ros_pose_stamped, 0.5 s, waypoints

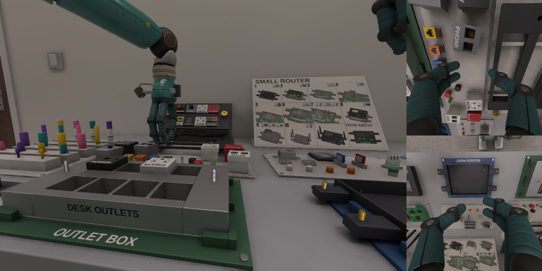R 414 -231 216, 0 0 -100, 0 100 0, 30, tips 0 -24 146, 12 23 147, -12 23 147. L 618 158 62, -1 -1 -100, 100 -10 -1, 52, tips 0 35 145, 12 -34 147, -12 -34 147. Base. Camera 184 10 132, 98 11 -16, 11 -99 0
right_pose: {position: {x: 0.4138, y: -0.2306, z: 0.2160}, orientation: {x: 0.001, y: 1.000, z: 0.001, w: 0.000}}
right_gripper: {position: 0.0304}
right_thumb: {thumb_x: 0.0000, thumb_y: -0.0241, thumb_z: 0.1456}
right_index: {index_x: 0.0115, index_y: 0.0235, index_z: 0.1467}
right_middle: {middle_x: -0.0115, middle_y: 0.0235, middle_z: 0.1467}
left_pose: {position: {x: 0.6180, y: 0.1579, z: 0.0618}, orientation: {x: -0.740, y: -0.672, z: 0.007, w: 0.002}}
left_gripper: {position: 0.0517}
left_thumb: {thumb_x: 0.0000, thumb_y: 0.0348, thumb_z: 0.1451}
left_index: {index_x: 0.0115, index_y: -0.0340, index_z: 0.1468}
left_middle: {middle_x: -0.0115, middle_y: -0.0340, middle_z: 0.1467}
base: {forward: 0.0000, left: 0.0000, turn_left: 0.000}

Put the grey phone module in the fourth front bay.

right_pose: {position: {x: 0.4139, y: -0.2307, z: 0.2158}, orientation: {x: 0.001, y: 1.000, z: 0.001, w: 0.000}}
right_gripper: {position: 0.0308}
right_thumb: {thumb_x: 0.0000, thumb_y: -0.0243, thumb_z: 0.1456}
right_index: {index_x: 0.0115, index_y: 0.0230, index_z: 0.1470}
right_middle: {middle_x: -0.0115, middle_y: 0.0230, middle_z: 0.1470}
left_pose: {position: {x: 0.6145, y: 0.1760, z: 0.0805}, orientation: {x: -0.755, y: -0.655, z: 0.007, w: 0.002}}
left_gripper: {position: 0.0522}
left_thumb: {thumb_x: 0.0000, thumb_y: 0.0342, thumb_z: 0.1451}
left_index: {index_x: 0.0115, index_y: -0.0336, index_z: 0.1467}
left_middle: {middle_x: -0.0115, middle_y: -0.0347, middle_z: 0.1465}
base: {forward: -0.0001, left: 0.0000, turn_left: 0.000}
